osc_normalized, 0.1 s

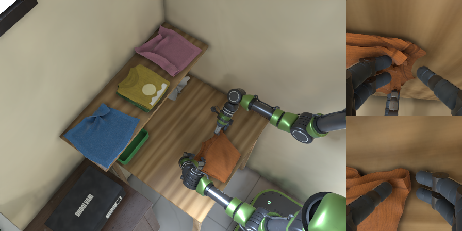R 564 -144 823, 0 14 -99, -6 -99 -14, 28, tips 0 -23 145, 12 22 146, -12 22 147. L 580 54 831, 0 -61 -79, 100 0 0, 30, tips 0 24 146, 12 -23 147, -12 -23 147. Base. Camera 282 552 2493, 29 -34 -90, -81 -58 -4

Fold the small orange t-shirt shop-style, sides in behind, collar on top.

[-0.002, 0.006, 0.019, 0.000, 0.000, 0.000, 0.56, 0.000, 0.000, 0.000, 0.000, 0.000, 0.000, 0.000, 0.000, 0.000, 0.000, 0.000, 0.000, 0.000, 0.000, 0.000, 0.52, 0.000, 0.000, 0.000, 0.000, 0.000, 0.000, 0.000, 0.000, 0.000, 0.000, 0.000, 0.000]
